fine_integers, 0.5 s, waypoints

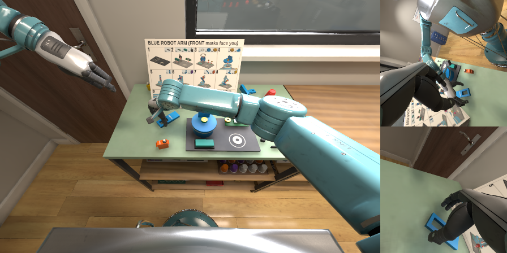R 541 138 840, 2 1 -100, 77 64 2, 72, tips 15 4 125, 24 90 125, 6 90 125. L 487 252 1045, 31 -16 -94, 36 93 -4, 21, tips 15 -22 124, 15 -72 126, 7 -44 74. Base. Camera 174 0 1275, 59 0 -80, 1 -100 0
54084,13830,84023,13218,28388,330,7164,1520,364,12478,2377,9023,12547,638,9032,12524,48697,25230,104529,5031,27511,-1397,2135,1498,-2152,12407,1528,-7216,12570,668,-4359,7370,0,0,0

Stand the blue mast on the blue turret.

54093,13711,82805,13380,28321,271,6260,1520,664,12478,2376,8412,12546,636,8373,12526,48715,25197,104482,5154,27507,-1378,2160,1487,-2163,12409,1524,-7121,12567,667,-4365,7387,10,28,5
